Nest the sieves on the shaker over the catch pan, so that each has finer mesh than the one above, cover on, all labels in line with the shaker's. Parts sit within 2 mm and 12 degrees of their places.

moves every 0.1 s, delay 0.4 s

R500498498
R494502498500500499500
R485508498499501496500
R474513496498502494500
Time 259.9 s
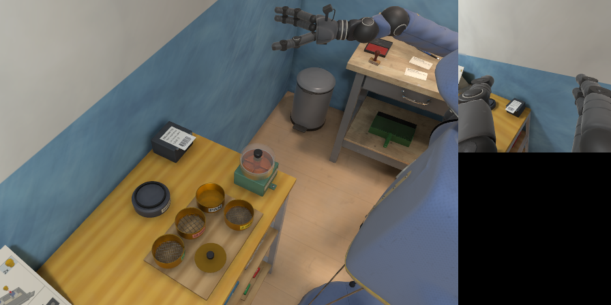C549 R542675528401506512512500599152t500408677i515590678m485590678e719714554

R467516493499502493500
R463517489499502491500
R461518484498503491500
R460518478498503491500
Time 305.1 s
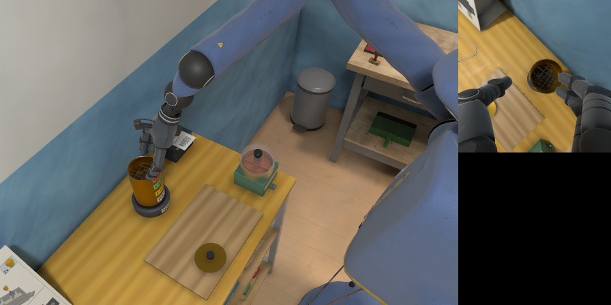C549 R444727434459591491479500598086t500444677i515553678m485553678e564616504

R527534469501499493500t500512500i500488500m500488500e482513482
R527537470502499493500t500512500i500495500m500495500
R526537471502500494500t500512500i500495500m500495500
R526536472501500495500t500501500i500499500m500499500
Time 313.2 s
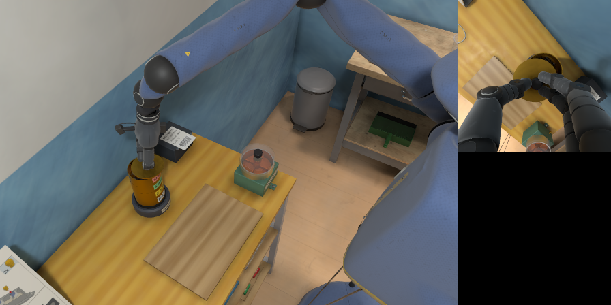C549 R440731439483598496478500598012t500483676i515516678m485518678e553617487

R497503502
R499502501
R500502500
R501503499
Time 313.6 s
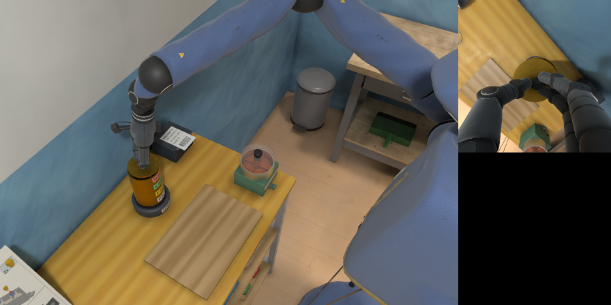C549 R435734442483598496478500598012t500483676i515516678m485518678e550619485

R501504499
R501505499
R501505499
R501503499
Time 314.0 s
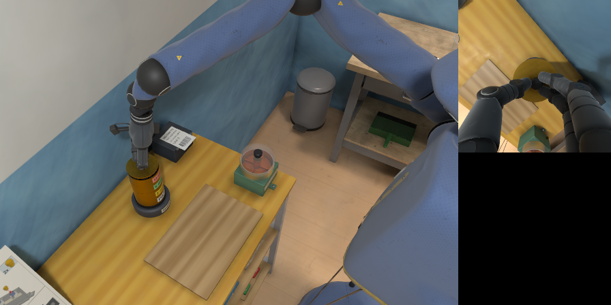C549 R434735443483598496478500598012t500483676i515516678m485518678e549621485

hold
hold
Rt500507497i500495498m500493498
Rt500502499i500498499m500498499
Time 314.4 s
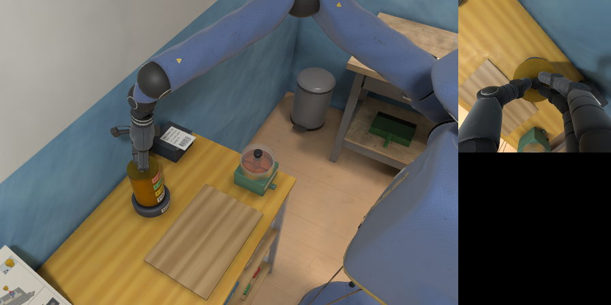C549 R434738443483598496478500598012t500483676i515516677m485518678e549622485

Rt500499500i500501500m500501500
Rt500498500i500502500m500502500
Rt500497500i500504500m500503500
Rt500496500i500505500m500504500
Rt500490500i500512500m500511500
Rm500508500
Rt500493500
hold
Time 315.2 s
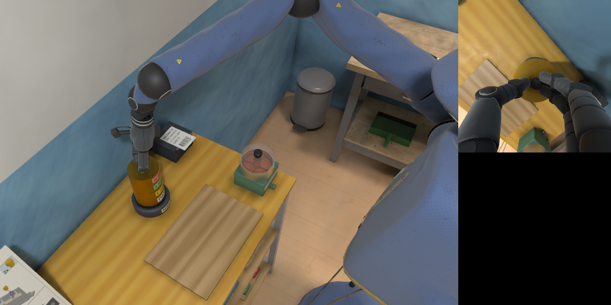C549 R434739443483598496478500598017t500480676i515518677m485520678e549622485

hold
hold
R500498500
R500496500
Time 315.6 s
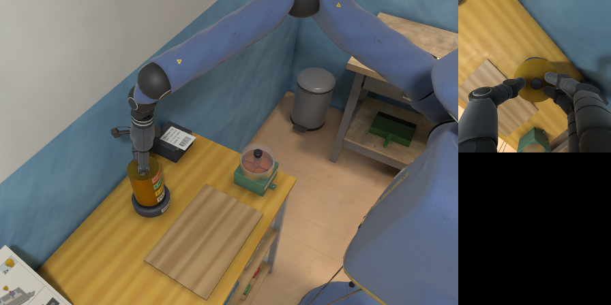C549 R434739443483598496479500598036t500470676i515529678m485529678e549622485

R501494499
R501487498
R502479498t500495500i500505500m500505500
R508471497499500503500t500489500i500511500m500511500
R516469494499500506500
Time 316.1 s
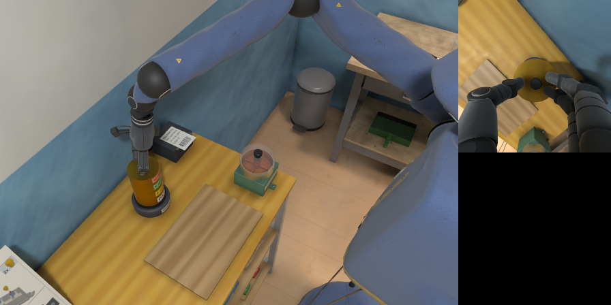C549 R434738443483598496479500598038t500469676i515530678m485529678e549622485

R529474491498500510500m500507500
R539484487497500514500
R542489485496500515500
R541491484496500514500e535495540
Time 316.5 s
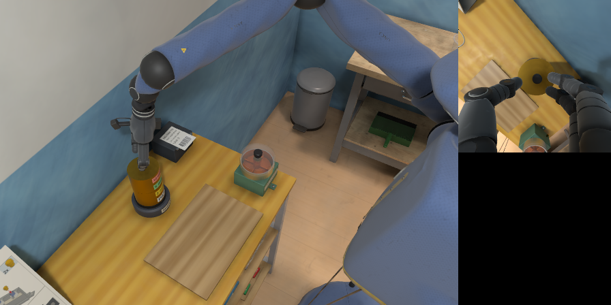C549 R436728442479598496479500598051t500462676i515536678m485536678e552617487

R535492486496500511500
R526494488497499507500
R514497492
hold
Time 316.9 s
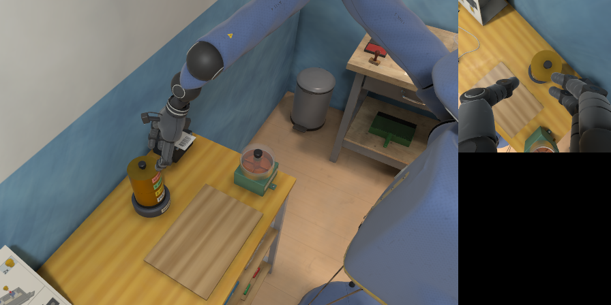C549 R452721436459591492479499598060t500458676i515541678m485540678e568611504

hold
R500500499500500500500
hold
hold
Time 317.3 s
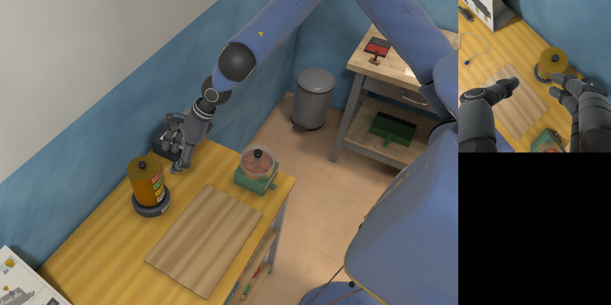C549 R462718432451586490479500598060t500458676i515541678m485540678e577609513

hold
hold
hold
hold
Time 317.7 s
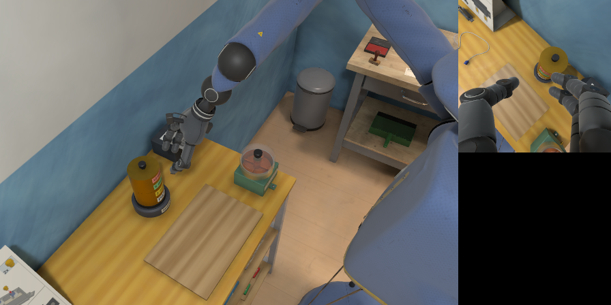C549 R462719433451586489479500598060t500458676i515541678m485540678e578609513

hold
hold
hold
hold
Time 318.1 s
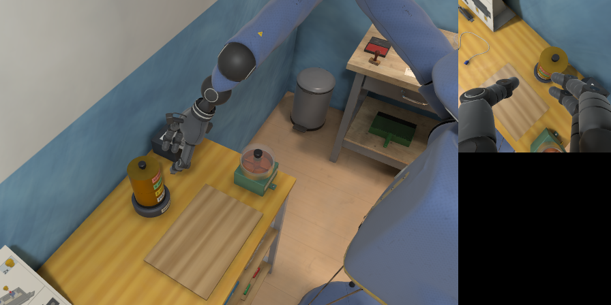C549 R462719433451586489479500598060t500458676i515541678m485540678e578609513

hold
hold
hold
hold
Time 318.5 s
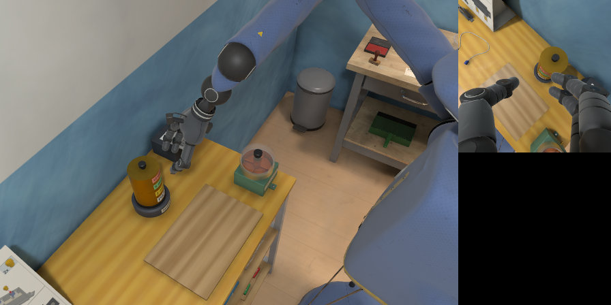C549 R462719433451586489479500598060t500458676i515541678m485540678e577609513

done
